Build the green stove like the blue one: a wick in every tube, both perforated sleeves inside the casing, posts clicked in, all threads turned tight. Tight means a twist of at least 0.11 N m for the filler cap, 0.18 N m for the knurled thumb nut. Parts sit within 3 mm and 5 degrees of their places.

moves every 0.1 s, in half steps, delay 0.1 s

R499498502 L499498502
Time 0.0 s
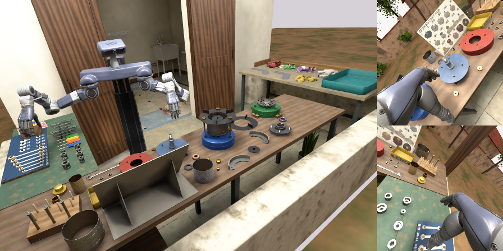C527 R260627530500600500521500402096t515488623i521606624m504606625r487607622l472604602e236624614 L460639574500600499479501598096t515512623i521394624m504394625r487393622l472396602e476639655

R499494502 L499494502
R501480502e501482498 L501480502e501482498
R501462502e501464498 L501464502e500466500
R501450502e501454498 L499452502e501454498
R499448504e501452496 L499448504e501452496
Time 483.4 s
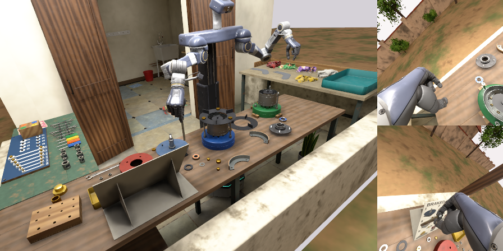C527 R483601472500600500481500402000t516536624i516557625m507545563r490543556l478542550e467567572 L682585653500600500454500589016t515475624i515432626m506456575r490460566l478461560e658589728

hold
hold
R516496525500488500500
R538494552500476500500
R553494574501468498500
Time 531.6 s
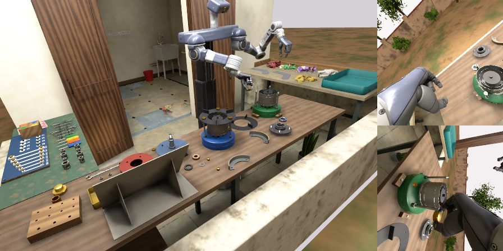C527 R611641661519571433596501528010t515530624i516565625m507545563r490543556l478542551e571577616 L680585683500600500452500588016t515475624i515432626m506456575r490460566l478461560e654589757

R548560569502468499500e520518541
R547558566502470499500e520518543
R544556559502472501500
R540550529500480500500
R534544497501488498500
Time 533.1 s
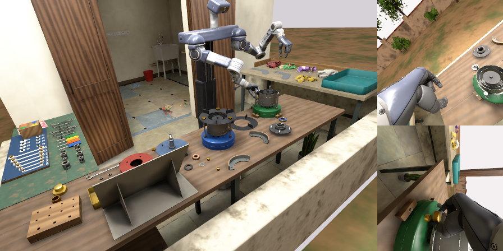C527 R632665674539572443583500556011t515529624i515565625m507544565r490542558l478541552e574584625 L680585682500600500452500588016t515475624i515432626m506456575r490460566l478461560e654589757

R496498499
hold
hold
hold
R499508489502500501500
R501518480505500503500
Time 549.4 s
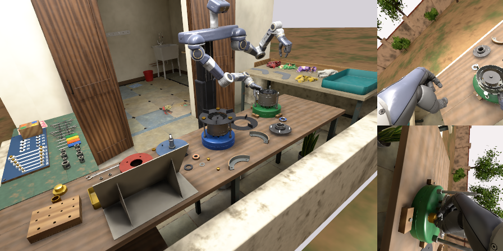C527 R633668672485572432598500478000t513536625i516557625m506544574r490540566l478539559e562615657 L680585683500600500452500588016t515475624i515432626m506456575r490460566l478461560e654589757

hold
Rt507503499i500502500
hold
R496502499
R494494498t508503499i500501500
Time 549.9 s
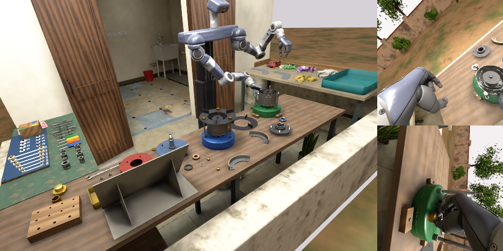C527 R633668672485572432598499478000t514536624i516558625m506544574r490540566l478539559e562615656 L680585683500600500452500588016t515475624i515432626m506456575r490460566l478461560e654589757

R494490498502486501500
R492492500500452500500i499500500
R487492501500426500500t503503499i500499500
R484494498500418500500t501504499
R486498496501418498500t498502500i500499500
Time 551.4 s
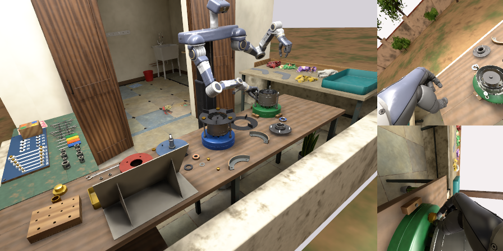C527 R632668673548572450573500568000t513535624i516556625m506544574r490540566l478539559e536624627 L679585683500600500452500588016t515475624i515432626m506456575r490460566l478461560e654589757

R504508499500588500500t503502500e590488582
R507508498500586500500t503502500e614458576
R507508496500588500500t504502500e615442589
R507506496500588500500t504503500e591444607
R501498496500562500500t505503500
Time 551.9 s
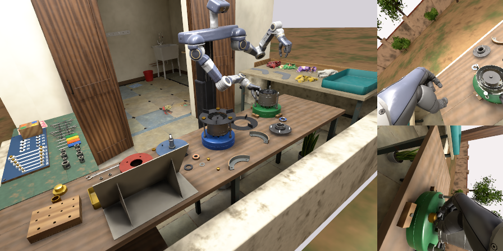C527 R633668672498572431600500497000t513535625i516557625m506544574r490540566l478539559e562614651 L680585683500600500452500588016t515475624i515432626m506456575r490460566l478461560e654589757

R494490498t505504500
R492488498500480500500
R490490497500438500500
R484494498500418500500t500500499e434530389
R484494498501412498500t498498500e428518383
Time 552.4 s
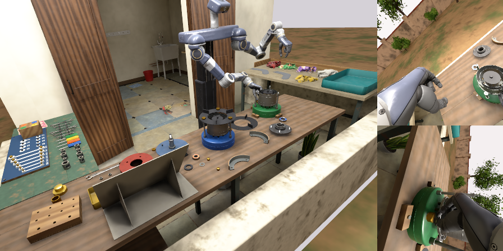C527 R633666672505572431600500508000t518539625i516557626m506544574r490540566l478539559e555617639 L680585682500600500452500588016t515475624i515432626m506456575r490460566l478461560e654589757

R488496499500408500500e426500383
R491498495500404500500t498499500e438472382
R491502494500404500500e466434379
R490508489502416501500e494412397
R493514488502452501500
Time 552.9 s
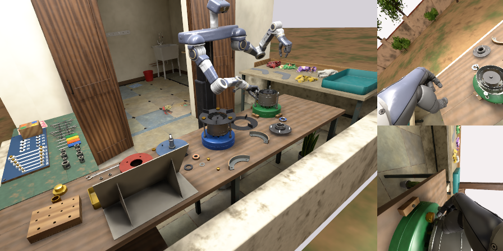C527 R631666673557571460558500582000t515537624i516557626m506544574r490540566l478539559e543607609 L680585683500600500452500588016t515475624i515432626m506456575r490460566l478461560e654589757

R500514494502498501500
R507508506500550500500
R511506507499588502500e503592613
R510506503499598502500e533566625
R508508500499594502500t503502500e560526615
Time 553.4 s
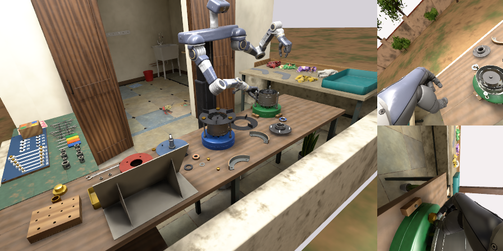C527 R632668673543572446578500562000t513535625i516557625m506544574r490540566l478539559e544619626 L679585683500600500452500588016t515475624i515432626m506456575r490460566l478461560e654589757

R507508498500592500500e581494608
R507506496500592500500t504502499e584476611
R508506494500592500500
R503502497500572500500t505503499
R496494499500538500500t505504500i500502501
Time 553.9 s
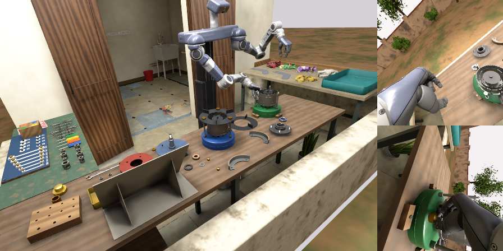C527 R633668672490572431599500486000t513535624i516556625m506544574r490540566l478539559e563614654 L680585683500600500452500588016t515475624i515432626m506456575r490460566l478461560e654589757

R492488498500492500500t505504500
R488490497500448500500
R484492498500424500500
R484494500501416498500t498499500i500499499
R488496499501414498500t497498500e415516399
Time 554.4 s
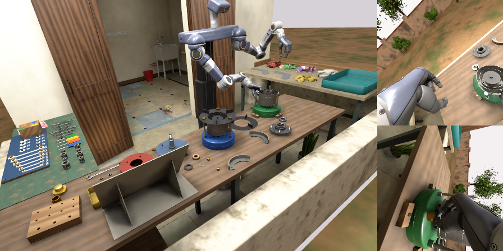C527 R632666672513572432598501519000t518538624i516558626m506544574r490540566l478539559e550620636 L680585682500600500452500588016t515475624i515432626m506456575r490460566l478461560e654589757

R490498497500412500500e426494396
R491500494500406500500e451458381
R492504490502404501500e488414373
R491510487502434501500
R497516489
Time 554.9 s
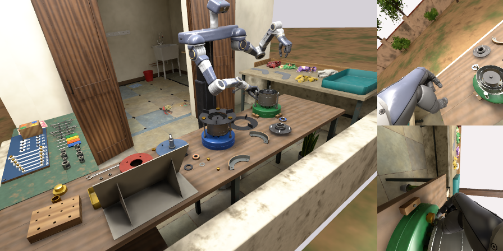C527 R631667672560571464551500586000t515536624i516557625m506544574r490540566l478539559e540609609 L680585683500600500452500588016t515475624i515432626m506456575r490460566l478461560e654589757

R504512501500530500500e496538538
R511508507499576502500e496582600
R509506505499596502500e518578627
R506506500499596502500t502503500i500501501e547540618
R507506498500590500500t503504500
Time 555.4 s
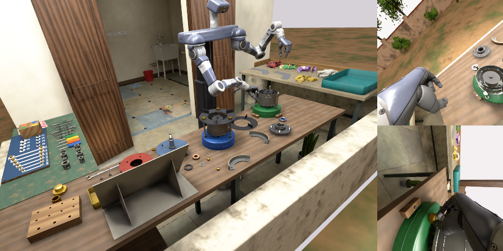C527 R632668673538572442584500554001t513534625i516557625m506544574r490540566l478539559e544622630 L679585683500600500452500588016t515475624i515432626m506456575r490460566l478461560e654589757

R507506498500590500500
R507506496500592500500t503504499
R505506497500586500500i500501501
R499506498500554500500
R494506498500522500500t504505498
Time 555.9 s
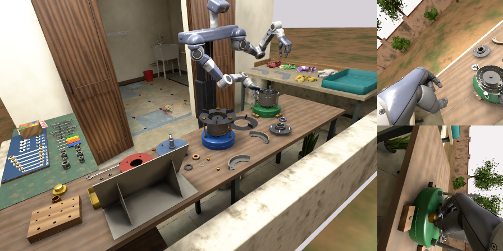C527 R633668672487572432598500481000t514535625i516557626m506544574r490540566l478539559e562615656 L680585683500600500452500588016t515475624i515432626m506456575r490460566l478461560e654589757

Ri500502500
Rt504505499
Rt504505499
R496500499t504505499
R496492499
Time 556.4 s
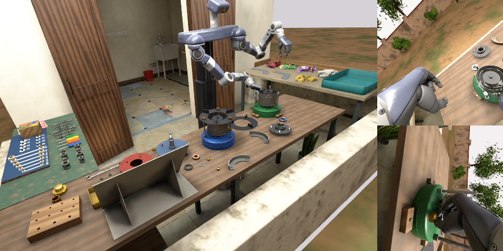C527 R633668672485572432597499477000t514536624i516558626m506544574r490540566l478539559e562615657 L679585683500600500452500588016t515475624i515432626m506456575r490460566l478461560e654589757

R494488498502480501500t504505499i500499500e487510463
R490490499500444500500e453532421
R484494498500420500500t499501500e420544404
R484496498500416500500t497497501
R486496496500416500500
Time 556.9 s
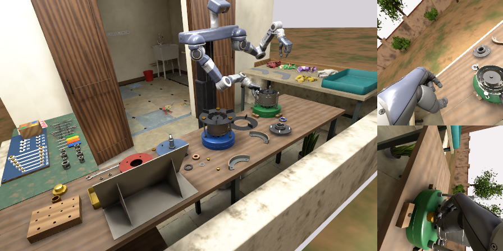C527 R632666672514572432598500521000t517540624i516557626m506544574r490540566l478539559e547623638 L680585682500600500452500588016t515475624i515432626m506456575r490460566l478461560e654589757

R488498497500416500500e418506410
R493498496501412498500e445472394
R494504492500408500500
R491510487502432501500
R495516486502470501500e505464458
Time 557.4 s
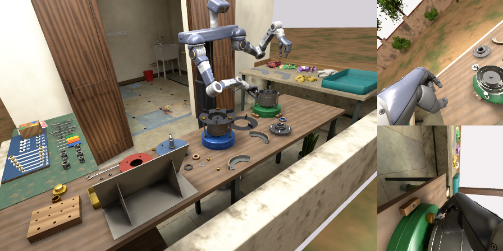C527 R631667673560571463552500585000t515537625i516557626m506544574r490540566l478539559e536614611 L680585683500600500452500588016t515475624i515432626m506456575r490460566l478461560e654589757

R501514498499518502500e498520524
R507508506499562502500t501499500e501562583
R509506506499588502500e515568616
R508508502500592500500t503501500e542542615
R506508500500588500500i500501500e572506596
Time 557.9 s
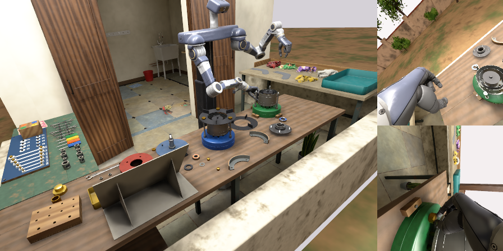C527 R632668673541572444580500560000t513535625i516556626m506544574r490540566l478539559e539624631 L679585683500600500452500588016t515475624i515432626m506456575r490460566l478461560e654589757

R505510497500586500500e603470579
R507508496500588500500t504502499i500501500e619444583
R508506494500592500500e603442604
R503500497500574500500t504503499
R496492499500538500500
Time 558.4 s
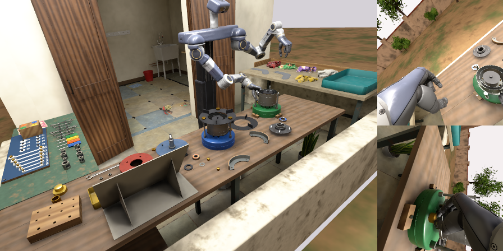C527 R633668672490572431599500486001t514534625i516557625m506544574r490540566l478539559e564613653 L680585683500600500452500588016t515475624i515432626m506456575r490460566l478461560e654589757

R492488498502492501500t503504499
R490488497500448500500
R486492498501422498500e439530395
R484494500501412498500t498499501e427522385
R486496498500408500500e423506384
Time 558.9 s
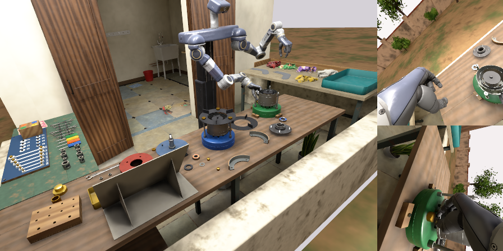C527 R632666672514572432598500520000t517538624i516558626m506544574r490540566l478539559e552618634 L680585682500600500452500588016t515475624i515432626m506456575r490460566l478461560e654589757

R490498497500406500500e434482383
R491502494500404500500t499499500e457446381
R490506489500408500500e489412387
R491512487502440501500e502430430
R496516491501484502500
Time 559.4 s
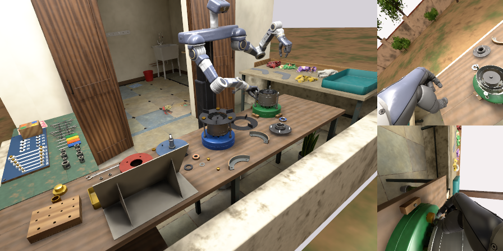C527 R631667672561571465549500587000t515536624i516558626m506544574r490540566l478539559e543605607 L680585682500600500452500588016t515475624i515432626m506456575r490460566l478461560e654589757

R505510503500536500500
R511508507500580500500i500499500e494594602
R511506505499598502500t502502500e521578624
R508506500499596502500e551540621
R507508498500592500500t503504499e574502609
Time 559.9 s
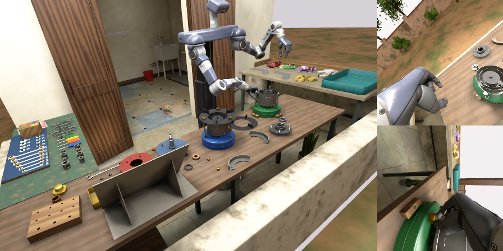C527 R632668673536572441585500552001t513534625i516556625m506544574r490540566l478539559e546620630 L679585683500600500452500588016t515475624i515432626m506456575r490460566l478461560e654589757

R507508496500592500500e594470604
R507506496500592500500t503504499e592454612
R505502495500580500500i500501500
R499496498500548500500t503505499
R494488498500508500500
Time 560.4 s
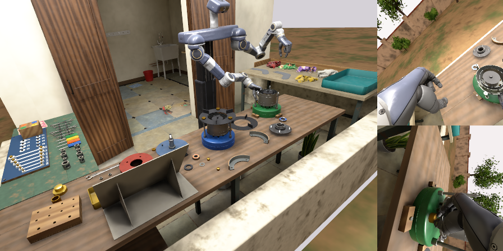C527 R633668672486572432598500480001t514535625i516557625m506544574r490540566l478539559e565612654 L680585683500600500452500588016t515475624i515432626m506456575r490460566l478461560e654589757

R490488497500462500500t503505499
R486492496500428500500t501503499
R484494498500414500500t499499500
R484496498501412498500t498497501
R488496497501410498500
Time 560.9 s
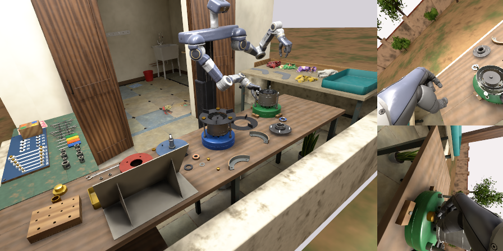C527 R632666672521572434595500531000t516539624i516558625m506544574r490540566l478539559e549619631 L679585682500600500452500588016t515475624i515432626m506456575r490460566l478461560e654589757

R491500495500406500500
R492502492500402500500e479422378
R490510489502426501500e504418408
R495516488501468502500e506460462
R504514501502518501500e491532527
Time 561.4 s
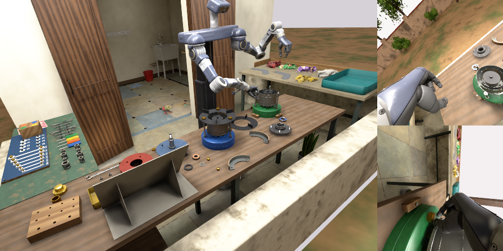C527 R631668672562572468547500588000t515537625i516558626m506544574r490540566l478539559e541607608 L680585682500600500452500588016t515475624i515432626m506456575r490460566l478461560e654589757

R509508506500566500500i500499500e485584587
R509504505499590502500e505586621
R508506502499594502500t502503499e536552621
R507506498500592500500e564516610
R507506498500590500500t503503499
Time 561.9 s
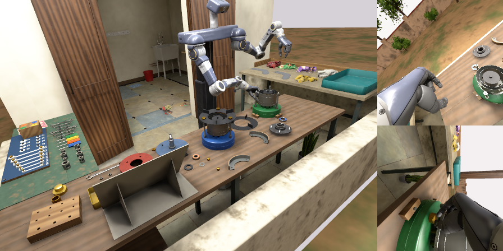C527 R632668673531572438590500544001t513535625i516557625m506544574r490540566l478539559e547621634 L679585683500600500452500588016t515475624i515432626m506456575r490460566l478461560e654589757

R507506496500590500500t503503499
R505506495500590500500t503504499
R501506498500564500500i500501501
R496506499500530500500t503505499
Ri500501500
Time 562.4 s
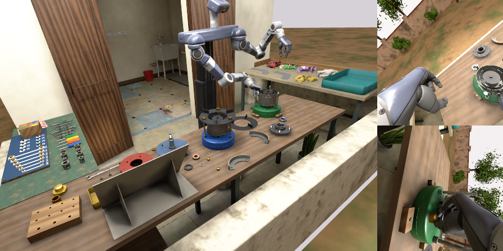C527 R633668672485572432598500479001t514535625i516557626m506544574r490540566l478539559e562614656 L680585683500600500452500588016t515475624i515432626m506456575r490460566l478461560e654589757

Rt504505498
Rt504506498i500501500
R494500498
R494492498
R494488498500476500500
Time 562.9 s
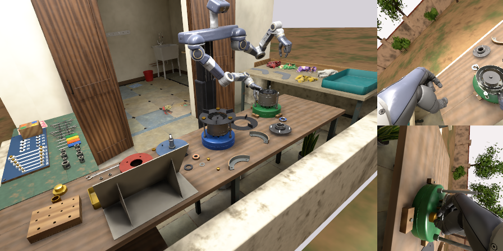C527 R632668672485572432597500478000t516536624i516558626m506544574r490540566l478539559e562615656 L680585683500600500452500588016t515475624i515432626m506456575r490460566l478461560e654589757

R490490499500440500500t502505499
R484494498500420500500t499500501i500499500
R484494498500416500500t498497502
R486496498500416500500t498496501e412520410
R490498497500414500500e426498406
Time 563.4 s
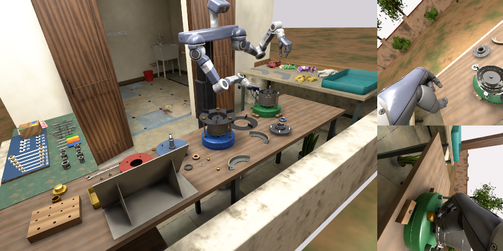C527 R632666672526572436593500537000t516538624i516557626m506544574r490540566l478539559e542624633 L679585682500600500452500588016t515475624i515432626m506456575r490460566l478461560e654589757

R493502496500412500500t499499500e450466392
R492504492500410500500
R491512487502436501500
R495518486502474501500
R502514499501522502500e499526529
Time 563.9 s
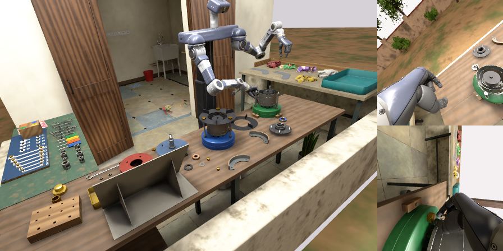C527 R631668672562572468547499588000t515536625i516557626m506544574r490540566l478539559e536612610 L680585682500600500452500588016t515475624i515432626m506456575r490460566l478461560e654589757

R509508506499566502500e499568589
R509506506499590502500e516568618
R508506502499592502500i500501500e542538613
R507508498500588500500t502503499e569508597
R505510497498586499500t503503499i500501500e598474584
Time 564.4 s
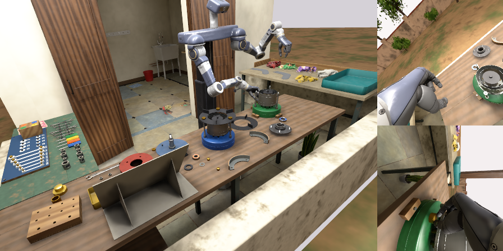C527 R632669673531572438589500545001t513535625i516556625m506544574r490540566l478539559e544623635 L680585683500600500452500588016t515475624i515432626m506456575r490460566l478461560e654589757

R505508497500588500500t503504499e614448586
R507506496500590500500i500501500e598442605
R503500497500570500500t503504499
R496492499500534500500
R492486498500488500500e497500474
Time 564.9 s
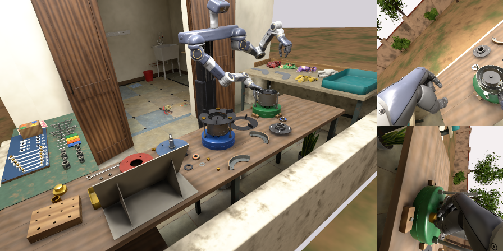C527 R633668672485572432598500478000t514535624i516558625m506544574r490540566l478539559e564613655 L680585683500600500452500588016t515475624i515432626m506456575r490460566l478461560e654589757

R490488497500444500500t503504499e468518417
R485494496500420500500t500501500i500499500e443528389
R484496498500412500500t499498501e427522385
R486496498500410500500t498498501e425502385
R488498497500406500500e436474382
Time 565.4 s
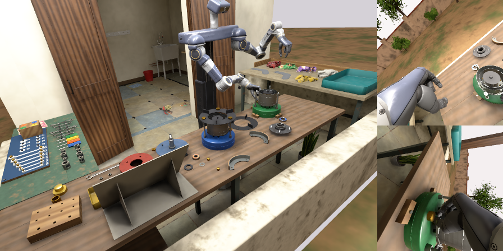C527 R632667672526572436593500538000t516538624i516557625m506544574r490540566l478539559e549617627 L679585682500600500452500588016t515475624i515432626m506456575r490460566l478461560e654589757

R491500494502404501500t499499500e460440378
R490506489502410501500e490414392
R492512490502444501500
R500516494502488501500
R507510504500540500500
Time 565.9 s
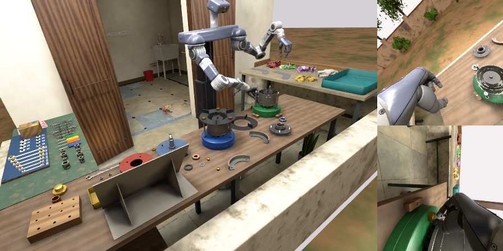C527 R631668672562572468546499589000t515536625i516558626m506544574r490540566l478539559e543605607 L680585682500600500452500588016t515475624i515432626m506456575r490460566l478461560e654589757

R511506505500582500500e497590603
R510506503499598502500t502502499e525574625
R508506500499598502500t503503499e554538622
R507506498500596500500t503504499e579502616
R507508496498594499500e590474613
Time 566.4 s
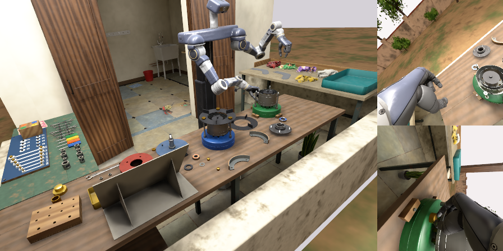C527 R632669673524572435594500535001t514535624i516557625m506544574r490540566l478539559e552619636 L680585683500600500452500588016t515475624i515432626m506456575r490460566l478461560e654589757

R507506496498592499500t503504500e584460620
R503502497500576500500i500501501
R497492497502540501500t503505499
R492488498502498501500t503505499
R490488497500454500500
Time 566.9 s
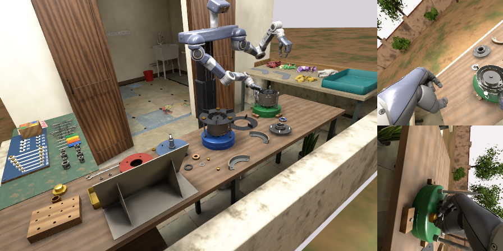C527 R633668672485572432598500479000t516537624i516558626m506544574r490540566l478539559e564613652 L680585683500600500452500588016t515475624i515432626m506456575r490460566l478461560e654589757

R486492498499424498500t500501500e445528396
R484494498501412498500t499498500i500499499e430522384
R484498498500408500500t498497500e416514389
R488498497500406500500e422492388
R491500495500402500500e451454381
